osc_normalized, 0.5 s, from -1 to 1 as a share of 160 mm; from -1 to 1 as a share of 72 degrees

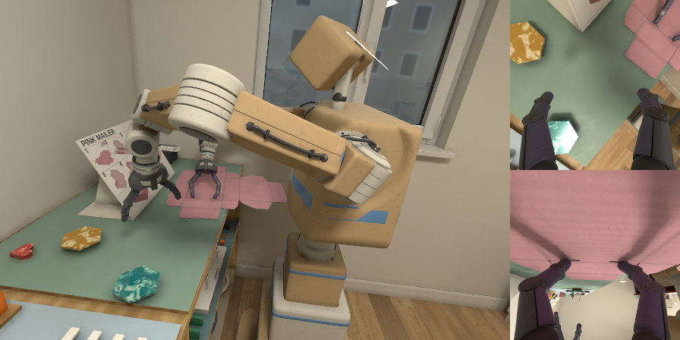R 441 -180 27, -10 63 -77, -99 -15 1, 72, tips 0 -46 146, 0 43 147. L 497 141 150, 14 -35 -93, -70 -70 16, 126, tips 0 75 146, 0 -74 147. Base. Camera 189 740 530, 6 -93 -37, -99 -9 8

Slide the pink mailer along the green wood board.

[-0.021, 0.475, 0.000, -0.003, 0.001, -0.045, -0.12, 0.000, 0.000, 0.000, 0.000, -0.006, -0.002, 0.000, -0.001, 0.000, 0.000, 0.000, 0.000, -1.00, 0.000, 0.000, 0.000, 0.000, 0.000, 0.000, 0.000, 0.000, 0.000]
